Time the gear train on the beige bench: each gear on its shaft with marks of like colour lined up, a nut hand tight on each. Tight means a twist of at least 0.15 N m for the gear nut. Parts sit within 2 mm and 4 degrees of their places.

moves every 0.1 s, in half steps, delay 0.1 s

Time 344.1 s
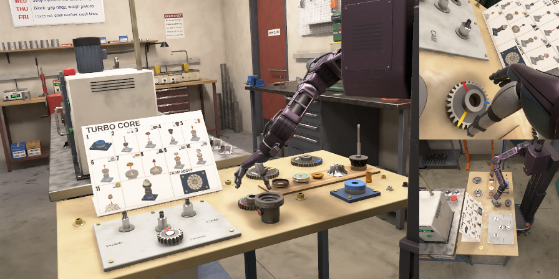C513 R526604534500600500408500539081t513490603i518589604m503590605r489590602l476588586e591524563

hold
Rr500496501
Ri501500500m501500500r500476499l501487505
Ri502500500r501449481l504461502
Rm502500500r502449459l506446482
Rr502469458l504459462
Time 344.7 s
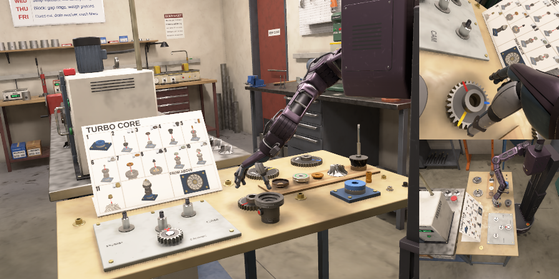C513 R526604534500600500408500539081t513490603i519589604m504590605r489564601l478573591e591524563

Rr502491473l503482463
hold
hold
Rr500501496l500500498 E499505
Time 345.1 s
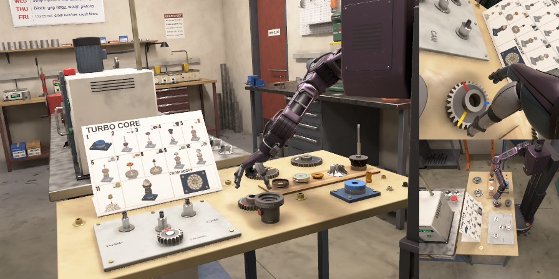C513 R526604534500600500408500539081t513489603i520589604m505590605r492533559l482533552e591524563

Rl500500499 E494527
E486559
E479591
E474611
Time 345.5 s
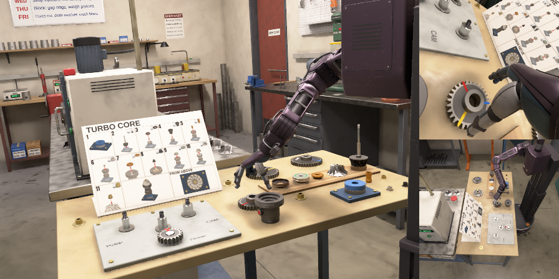C513 R526604534500600500408500539081t513489603i520589604m505590605r492534556l482533550e591524563

E474612
E479593
E487559
hold
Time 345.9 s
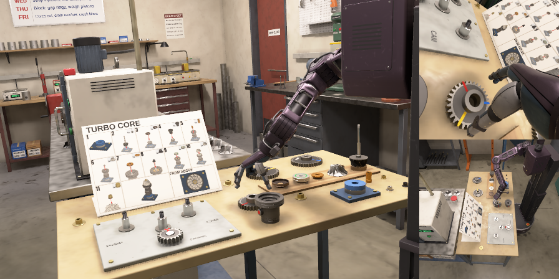C513 R526604534500600500408500539081t513489603i520589604m505590605r492534555l482533550e591524563

hold
hold
hold
hold
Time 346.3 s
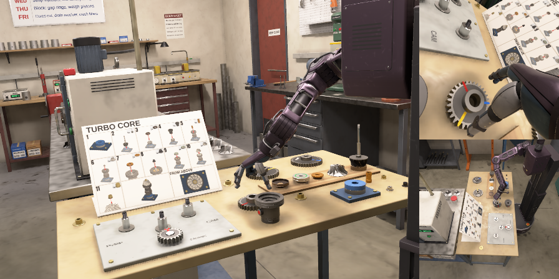C513 R526604534500600500408500539081t513489603i520589604m505590605r492534555l482533550e591524563

hold
R500508496t500505501i500493501m500494500
R499518493t500512501i500485501m500488500e507526492
R498530492502500501500t500512501m500488500e514542487
R497534494t500512500i500490500m500488500e516546484
R498530495t500505500m500495500e513538484
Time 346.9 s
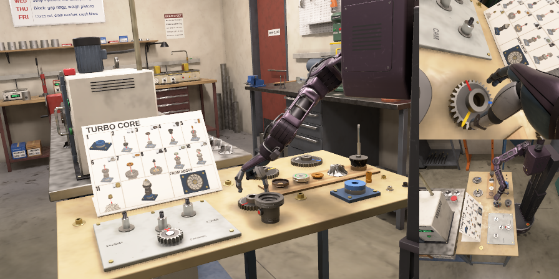C513 R525608533500600500408500539066t513499605i520576605m505580605r492534555l482533550e592529562

R500524496t500505500m500495500e511528488
R501512498t500509500i500495500m500496500l500500499
R501504498t500501500i501500500m500499500
Rt500499500i500501500m500499500
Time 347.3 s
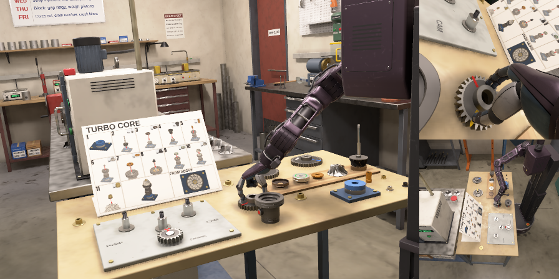C513 R525613533500600500408500539052t513507605i520571605m505572605r492534555l482533550e594535559

Rt500497500
Ri500501500l500500501
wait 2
R497500496
hold
Rm500501500
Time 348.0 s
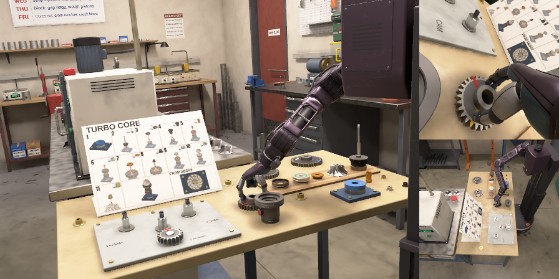C513 R525613532500600500408500539053t513507605i520572605m505572605r492534555l482533550e594535559

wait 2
Rt500512500i500489500m500488500
hold
Rt500511500i500489500m500488500
R501500498t500501500i500498500m500499500
Rt501514497i499493498m500493497r500500499l500500499
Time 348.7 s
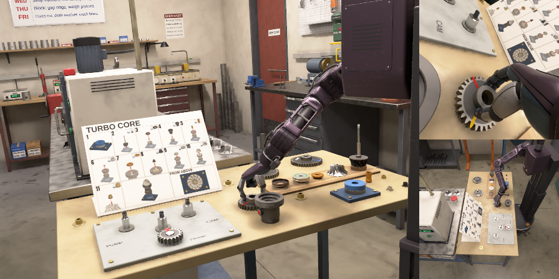C513 R525613533500600500408500539039t513513605i520564606m505565606r492534555l482533550e594535559

Rt502529492i498486497m499486495r500500497l501500498
Rt504538486i498480495m499480493
Rt504536486i498480495l501500498
Rt504537486i497478494m500479493r500500498l501500498
Rr500500498
Rr500500498l500500498
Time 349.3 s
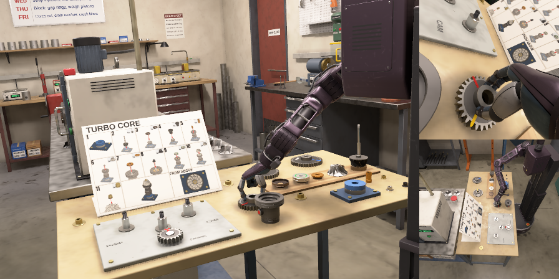C513 R525613532500600500408500539036t513516605i520564605m505564605r492534552l483533547e594535559

hold
Rt504537485r500500498l500500498
R501496498
R501492498
R499482497r500501498l500501499
R499466497
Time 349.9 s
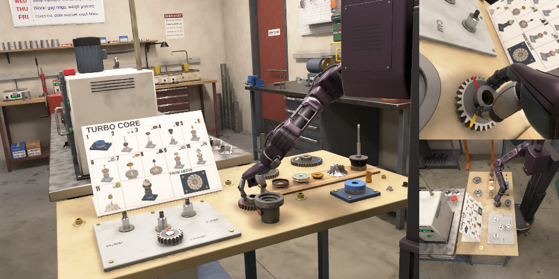C513 R525612533500600500408500539036t513515605i520563605m505564606r492533549l482533545e594535559

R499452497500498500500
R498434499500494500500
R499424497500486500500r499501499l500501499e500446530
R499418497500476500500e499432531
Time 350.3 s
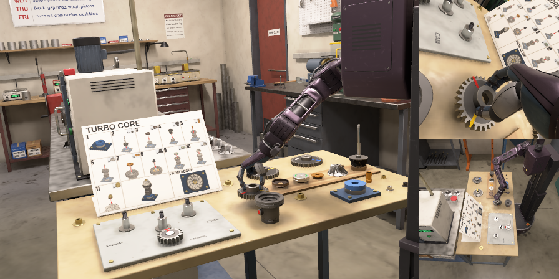C513 R525602533500600500407500536036t513515605i520563605m505564606r492534548l482534544e595530563

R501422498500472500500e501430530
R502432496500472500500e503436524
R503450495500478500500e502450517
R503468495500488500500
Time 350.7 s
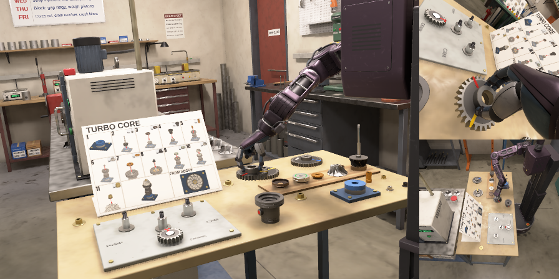C513 R525587533500600500402500517036t513515605i520563605m505564606r491535547l482535543e595517569

R505492496499494497500t503526487i499484495m500484494r500501500
Rt502511495i499488496m500492498
Rt498486508i501506503m500507506r500499508l501498507
Rt498483508i501506503
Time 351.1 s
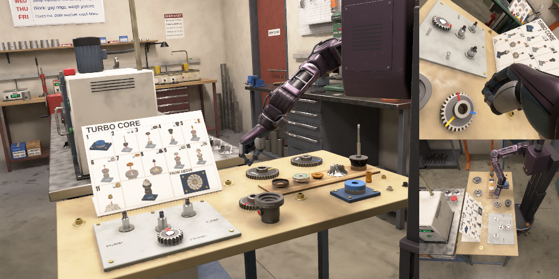C513 R526585532500600500401500513000t515543597i519547603m505543600r491536547l482535543e595513570

Rt498483507i501505502m500509505
R501504498500502500500t499483503i501509501m500511502r500499502
R503516499500508500500t500477501i500519500m500521500r500500501
R502536501500516500500t500475500i500523500m500522500
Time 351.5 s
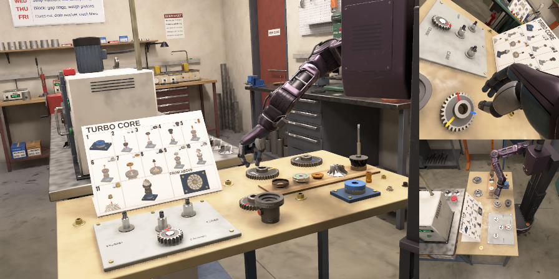C513 R526587532500600500401501516027t513520605i520560606m505559606r491534555l482533550e596514570

R500564500502528501500m500518500
R501578498502534501500e497576469
R502564496502528501500e497556473
R501540498502518501500
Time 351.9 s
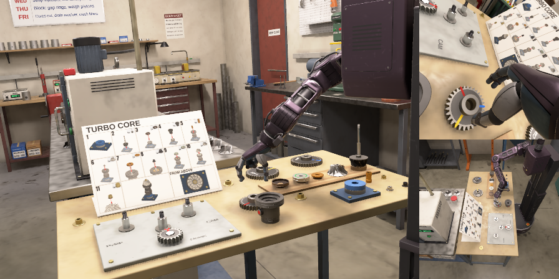C513 R526599533500600500406500534062t513502604i520577605m505577606r491534555l482533550e596525566

R499520497
hold
hold
R501508498t500503500i500498500m500498500
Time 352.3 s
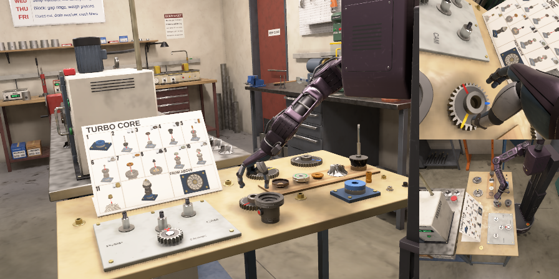C513 R526603533500600500408500539063t513501604i520577605m505577606r491534555l482533550e595530563

R501520498t500506500i500495500m500495500
R499532497t500502500i500499500m500500499
R499540497t500511500i500495500m500495499r500500499l500500499
R499536497t500501500i500499500m500499500r500499500l500501500
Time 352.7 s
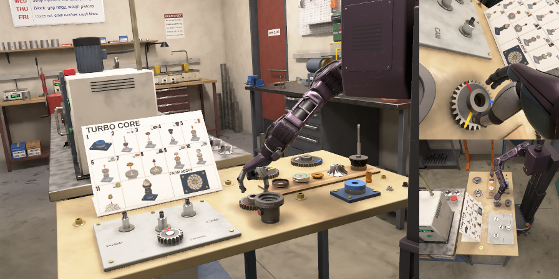C513 R526608533500600500408500539057t513505604i520574605m505575605r491534555l482533550e595532562

R499526497t501513500i499493500m500493500r500500499l500500499
R501514498t500497500i499500500m501500500r500500501l500500501
Rt500497500i500501500
Rm500502500
